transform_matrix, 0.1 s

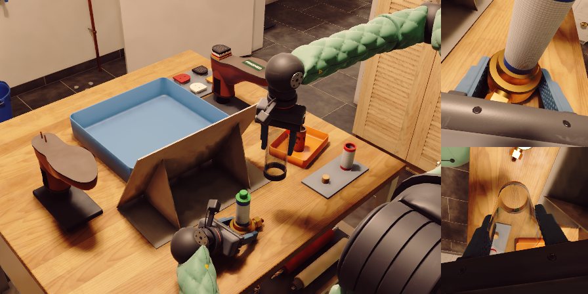R 576 -115 225, 0 0 -100, 90 44 0, 56. L 575 3 21, 8 -90 -42, -100 -9 0, 68. Camera -67 692 993, 58 -55 -60, -69 -73 1
right matrix: -0.436 0.900 0.002 0.576 0.900 0.436 0.003 -0.115 0.001 0.003 -1.000 0.225; gripper: 0.056
left matrix: 0.036 -0.996 0.080 0.575 -0.417 -0.088 -0.905 0.003 0.908 0.000 -0.418 0.021; gripper: 0.068

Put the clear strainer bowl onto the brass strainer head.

right matrix: -0.579 0.815 0.000 0.576 0.815 0.579 0.003 -0.090 0.003 0.002 -1.000 0.237; gripper: 0.046
left matrix: 0.035 -0.996 0.080 0.575 -0.420 -0.087 -0.903 0.003 0.907 -0.002 -0.422 0.020; gripper: 0.058
